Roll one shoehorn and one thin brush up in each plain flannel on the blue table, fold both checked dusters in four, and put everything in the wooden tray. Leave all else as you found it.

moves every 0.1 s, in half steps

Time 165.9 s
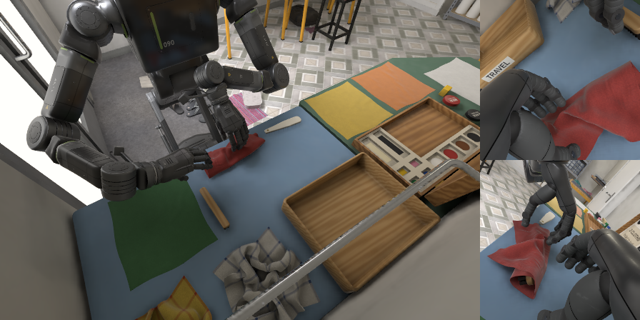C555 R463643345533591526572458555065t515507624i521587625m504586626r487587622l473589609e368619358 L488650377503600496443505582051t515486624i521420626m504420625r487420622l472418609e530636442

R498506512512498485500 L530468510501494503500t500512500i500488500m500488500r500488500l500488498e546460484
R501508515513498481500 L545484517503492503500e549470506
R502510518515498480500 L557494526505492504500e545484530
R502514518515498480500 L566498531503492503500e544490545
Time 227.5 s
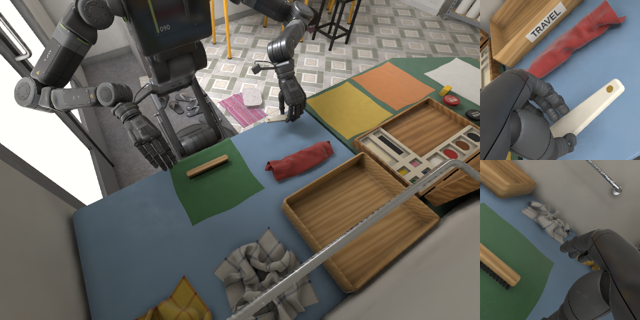C555 R440639354528591469560458432096t515488623i521605624m504607625r487607622l472605602e335618401 L539651407500600500456500590023t516473624i521434626m504435624r488439621l472438609e557610503

Re529570546
Re536570548
Re544570549
Re547562548
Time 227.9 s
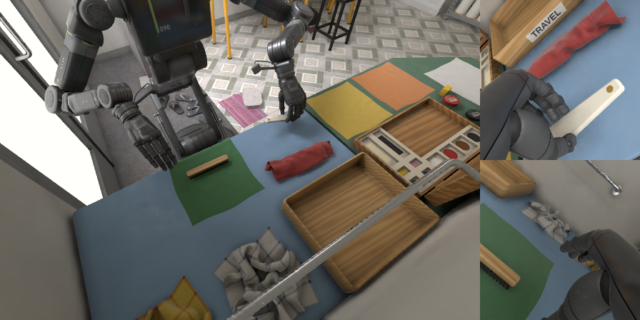C555 R440639354528591469560458432096t515488623i521605624m504607625r487607622l472605602e343633411 L539651407500600500456500590023t516473624i521434626m504435624r488439621l472438609e557610503

hold
hold
hold
R494500500498500499500t500504501i500496501m500495500r500495500l500497502 L486492485
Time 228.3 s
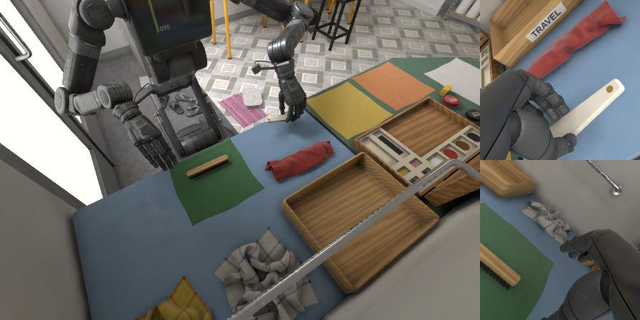C555 R440639354528591468560458432096t515488623i521605624m504606625r487607622l472605602e346637415 L539651407500600500456500590023t516473624i521435626m504435624r488439621l472438609e557610503

R489500502496500499500t500510501i500490501m500490500r500490500l500493504 L471484467500502500500
R482502504494498500500t500511501i500488501m500488500r500489500l500491505 L456478449i500510497m500503499
R478504503492498499500t500512500i500488500m500488500r500489500l501491504 L449476440501504498500
R477504505492496499500t500512500i500489500m500488500r500488500l501490504 L446478437
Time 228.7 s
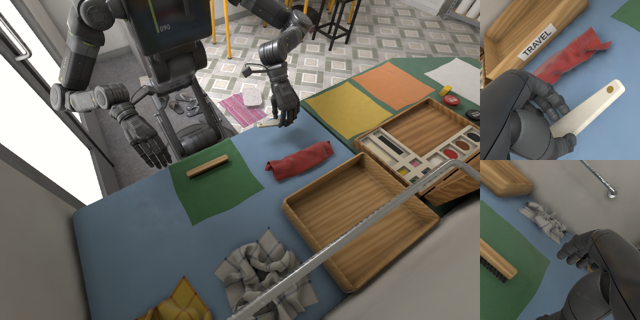C555 R437640354529589464561454435076t515501624i521591626m504592625r487594622l472594607e342636418 L530646396500600500458500591023t516473624i522435626m504435624r488439621l472438609e554613491

R479504506492496499500t500503500i500499500m500499500r500493500l500495502 L444480436500502500500
R479504506493498502500t500509500i500496500m500497500r500493500l500494501 L443488438500502500500
R477504505493498502500t500504500i500497500m500496500r500498500 L443492438
R478504507492498499500i500498500m500498500r500497500 L443496438e464500426
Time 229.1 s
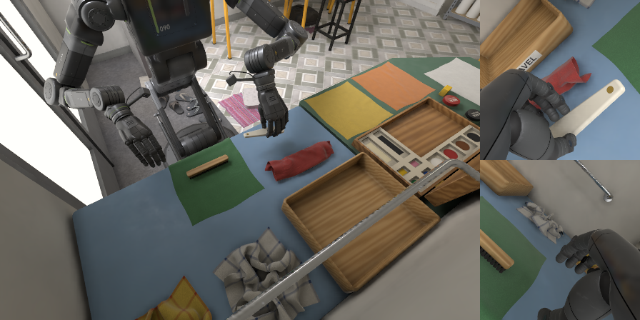C555 R432641355529587460562451439062t515509624i521586626m504587625r487586622l473585610e336633422 L518644382500600500459500591023t516473624i522435626m504435624r488439621l472438609e547615474

R478504507492498499500t500509500i500496500m500496500l499501499 L441500438500502500500
R478504507492498499500t500501500i500501500m501500500 L442500436
R479502506491496501500t500505500i500497500m500498500 L442502436
R479504506491496501500t500495500i500500499 L441502438497502501500
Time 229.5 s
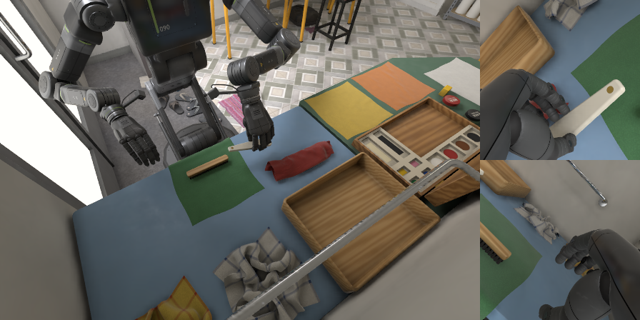C555 R427642356530584456564448443057t515513624i521584626m504586625r487585622l473583611e331630428 L506645368500600501460499591023t516473624i522435626m504435624r488439621l472438609e538615459

R479504506494498500500i500499500 L440504439
R477504505494498500500m500499500 L440504441
R478504507492498499500 L441506444
R478504507491496501500 L440508448e444486449
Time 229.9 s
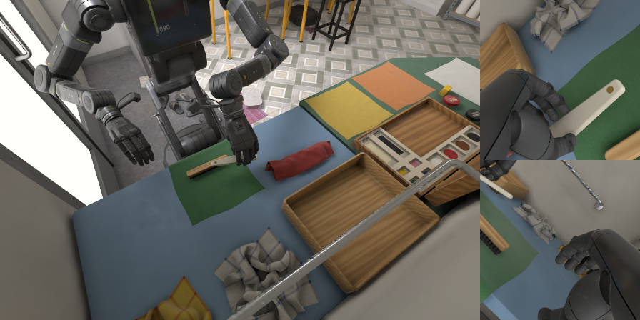C555 R422643357531582452564444447060t515509624i521584626m504585625r487585622l473583611e327627433 L494647356500600500460500592023t516473624i522435626m504435624r488439621l472438609e526614447

R479502506491496501500 L440512452
R482502504494498500500 L445520458
R484504505494498500500 L451528464e450490468
R488502504 L462526474e467480474
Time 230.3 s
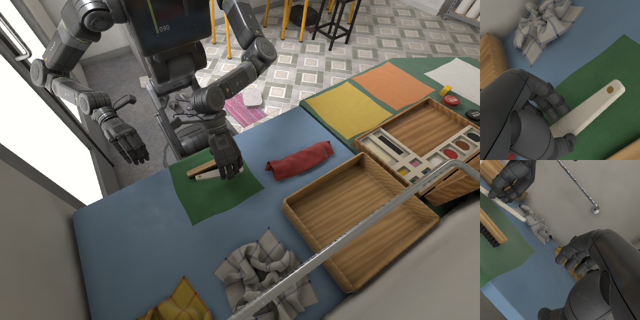C555 R418644357532580449565442451060t515509624i521584626m504585625r487585622l473583611e323624438 L482652347500600500460500592023t516473624i522435626m504435624r488439621l472438609e515611438

R492500504496500501500 L472518482e480478478
R497500503 L486510491e489486488
hold
L502496501500500500500
